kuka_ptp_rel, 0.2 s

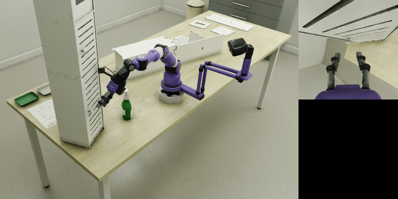R joints -15 40 47 39 53 50, 519 28 240, 58 -23 -78, -80 -34 -49, 45. Camera 1178 879 1043, -61 -54 -59, -68 74 2

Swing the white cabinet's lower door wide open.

PTP_REL {A1 1.21, A2 0.10, A3 1.54, A4 -3.29, A5 -1.64, A6 1.97}
